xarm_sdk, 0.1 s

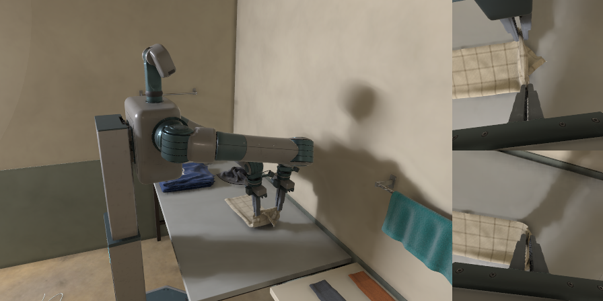R 625 -86 103, -5 2 -100, 1 -100 -2, 9. L 499 -84 103, 14 2 -99, 1 -100 -2, 4. Base. Camera -177 -1134 900, 40 84 -36, 91 -42 2
right.set_servo_cartesian([624.8, -86.0, 103.3, -179.1, 2.8, 0.7])
right.set_gripper_position(57)
left.set_servo_cartesian([499.3, -84.3, 103.1, -179.1, -8.1, 0.5])
left.set_gripper_position(25)
base.move(0.0, 0.0, 0.0)

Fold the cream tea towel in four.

right.set_servo_cartesian([624.5, -45.4, 135.5, -180.9, 3.0, 0.5])
right.set_gripper_position(37)
left.set_servo_cartesian([499.2, -44.3, 135.5, -180.9, -7.9, 0.2])
left.set_gripper_position(0)
